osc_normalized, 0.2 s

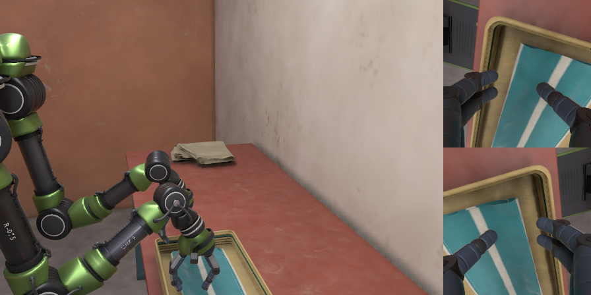R 498 -126 892, -11 4 -99, -98 16 11, 48, tips 0 -33 146, 12 32 147, -12 32 147. L 495 135 893, -11 -4 -99, 98 18 -11, 47, tips 0 33 146, 12 -31 147, -12 -31 147. Base. Camera 332 -1122 1539, 23 93 -28, 97 -24 0

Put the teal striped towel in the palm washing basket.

[-0.001, -0.007, 0.094, -0.014, -0.071, 0.000, -0.50, 0.000, -0.088, -0.002, 0.000, 0.086, -0.001, 0.000, 0.083, -0.001, -0.001, 0.007, 0.096, 0.021, -0.072, 0.001, -0.49, 0.000, 0.088, 0.001, 0.000, -0.087, 0.001, 0.000, -0.086, 0.002, 0.000, 0.000, 0.000]
